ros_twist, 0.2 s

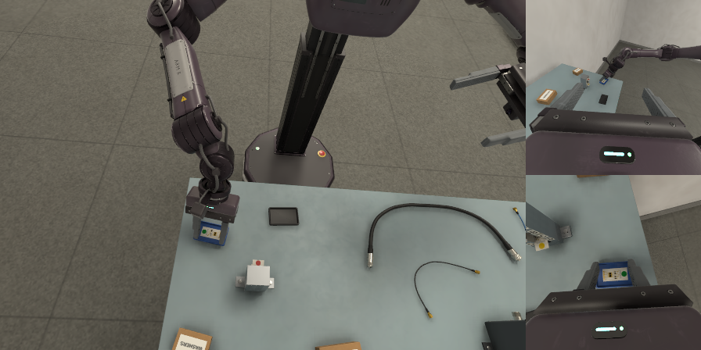R 631 -332 879, 48 -7 -88, -16 -99 -1, 52. L 493 124 1227, 17 -94 -30, -97 -21 9, 110. Camera 834 -266 1542, -50 8 -86, -3 99 10

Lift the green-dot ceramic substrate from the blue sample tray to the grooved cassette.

right_twist: {linear: {x: 0.002, y: -0.001, z: -0.035}, angular: {x: 0.00, y: 0.00, z: 0.00}}
right_gripper: {position: 0.052}
left_twist: {linear: {x: 0.000, y: 0.000, z: 0.000}, angular: {x: 0.00, y: 0.00, z: 0.00}}
left_gripper: {position: 0.110}
